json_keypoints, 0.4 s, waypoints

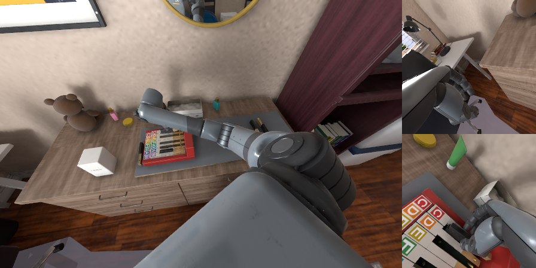R 612 -218 87, -37 1 -93, 83 -45 -33, 18, tips 17 30 124, 25 64 125, 6 65 124, -13 40 67. L 438 454 176, 2 -1 -100, -90 -43 -1, 23, tips 17 -27 124, 25 -67 125, 6 -67 125, -14 -68 121. Base. Head -38 52. Camera 110 -81 649, 49 -36 -79, -61 -79 -2
{"right": {"points": [655.9, -219.7, 198.6, 595.9, -209.7, 93.4, 627.5, -226.8, 80.7], "thumb": [16.7, 30.1, 123.6], "index": [25.1, 64.4, 124.6], "middle": [5.6, 64.9, 124.3], "ring": [-13.1, 40.3, 66.6]}, "left": {"points": [436.3, 455.3, 296.4, 418.9, 444.7, 176.2, 458.0, 463.3, 176.7], "thumb": [17.2, -26.9, 123.7], "index": [25.3, -66.8, 124.5], "middle": [5.6, -66.7, 124.6], "ring": [-14.4, -67.6, 121.1]}, "base": [0.0, 0.0, 0.000], "head": [-0.655, 0.902]}

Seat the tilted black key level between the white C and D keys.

{"right": {"points": [654.8, -219.7, 196.2, 596.8, -210.7, 90.3, 624.4, -225.6, 79.1], "thumb": [16.8, 32.9, 123.6], "index": [25.0, 60.5, 124.7], "middle": [5.6, 61.6, 124.4], "ring": [-13.2, 40.4, 67.1]}, "left": {"points": [436.4, 455.3, 296.4, 419.0, 444.6, 176.2, 458.2, 463.3, 176.7], "thumb": [17.2, -26.6, 123.7], "index": [25.4, -66.5, 124.9], "middle": [5.6, -66.8, 124.7], "ring": [-14.9, -68.0, 121.2]}, "base": [0.0, 0.2, 0.000]}
